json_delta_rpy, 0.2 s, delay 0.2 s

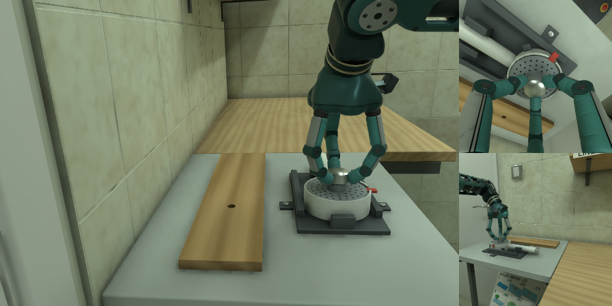R 384 51 868, 1 0 -100, -33 94 0, 26, tips 0 -22 152, 18 10 151, -19 11 152. Base. Camera 358 556 1064, 34 -89 -31, -94 -35 -4

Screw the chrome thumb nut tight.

{"arm": {"position": {"x": -0.4, "y": -0.5, "z": 0.9}, "rotation": {"roll": 0.0, "pitch": 0.2, "yaw": 0.6}, "thumb": {"thumb_x": 0.0, "thumb_y": -7.7, "thumb_z": 2.4}, "index": {"index_x": 8.1, "index_y": 4.6, "index_z": 4.0}, "middle": {"middle_x": -8.4, "middle_y": 5.4, "middle_z": 4.0}}}
